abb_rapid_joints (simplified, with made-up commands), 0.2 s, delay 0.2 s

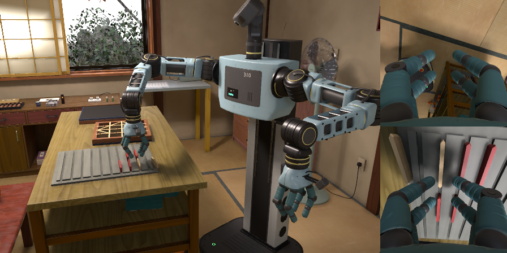R joints 99 43 -114 93 96 -72 66, 503 -209 58, -1 0 -100, 95 -31 -1, 24, tips 19 -20 131, 19 20 131, -19 20 131, -19 -20 131. L joints 54 85 -59 98 -96 87 4, 424 483 88, 0 5 -100, 99 -14 0, 24, tips 19 20 131, 19 -20 131, -19 -20 130, -19 21 131. Torso joints 619. Base. Camera 1133 915 587, -60 -74 -31, -77 63 0
T_ROB_R: MoveAbsJ [99.3,43.3,-114.2,93.3,96.3,-72.3,65.8], v10, fine, tool0;
T_ROB_R: g_MoveTo 23.8;
T_ROB_R: Set_thumb [18.6,-19.9,131.2];
T_ROB_R: Set_index [18.6,20.1,131.2];
T_ROB_R: Set_middle [-18.6,20.3,131.2];
T_ROB_R: Set_ring [-18.6,-20.2,131.2];
T_ROB_L: MoveAbsJ [54.5,84.8,-58.6,97.6,-96.5,86.7,3.9], v10, fine, tool0;
T_ROB_L: g_MoveTo 24.2;
T_ROB_L: Set_thumb [18.7,20.3,130.9];
T_ROB_L: Set_index [18.6,-20.1,131.1];
T_ROB_L: Set_middle [-18.6,-19.8,130.5];
T_ROB_L: Set_ring [-18.6,20.5,130.6];
Set_torso [618.8];
Set_base [0.0,0.0,0.0];

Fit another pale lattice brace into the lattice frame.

T_ROB_R: MoveAbsJ [97.3,38.1,-113.4,91.3,95.3,-70.8,74.3], v150, fine, tool0;
T_ROB_R: g_MoveTo 24.2;
T_ROB_R: Set_thumb [18.6,-19.9,131.3];
T_ROB_R: Set_index [18.6,20.2,131.2];
T_ROB_R: Set_middle [-18.6,21.0,131.0];
T_ROB_R: Set_ring [-18.6,-20.1,131.2];
T_ROB_L: MoveAbsJ [54.5,84.8,-58.6,97.6,-96.4,86.7,3.8], v10, fine, tool0;
T_ROB_L: g_MoveTo 24.5;
T_ROB_L: Set_thumb [18.7,20.5,130.5];
T_ROB_L: Set_index [18.6,-21.1,131.1];
T_ROB_L: Set_middle [-18.6,-19.9,130.5];
T_ROB_L: Set_ring [-18.6,20.6,130.6];
